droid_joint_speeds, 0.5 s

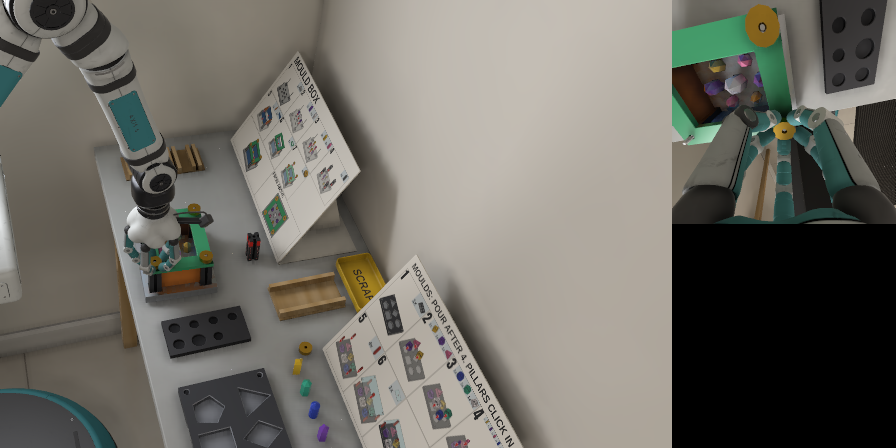R joints -9 29 135 0 16 167, 411 55 107, 0 0 -100, -93 -37 0, 23, tips 0 -20 147, 19 -5 148, 12 16 147, -12 16 148, -18 -6 146. Torso joints 780. Base. Camera 204 -952 1335, 36 60 -72, 92 -36 15

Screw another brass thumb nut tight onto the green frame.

[-0.01, 0.00, 0.00, -0.03, 0.00, -1.05, 0.80, 0.000, -0.014, -0.001, 0.015, -0.004, -0.001, 0.007, 0.013, -0.001, -0.007, 0.011, -0.001, -0.013, -0.004, -0.001, 0.000, 0.000, 0.000, 0.000]
